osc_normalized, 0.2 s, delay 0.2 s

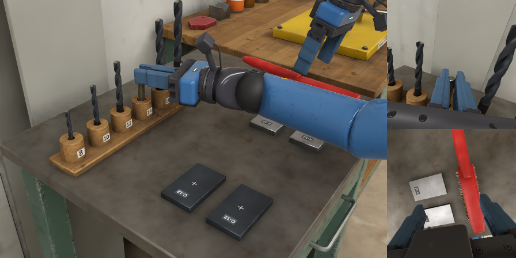R 504 -103 984, 24 6 -97, -7 -99 -8, 94. L 747 146 969, 96 29 -3, 29 -96 0, 13. Camera 239 667 1308, 50 -68 -54, -80 -61 3

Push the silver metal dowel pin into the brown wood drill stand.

[0.000, 0.000, 0.000, 0.000, 0.000, 0.000, -1.00, 0.002, 0.001, -0.004, 0.000, 0.000, 0.000, 1.00]
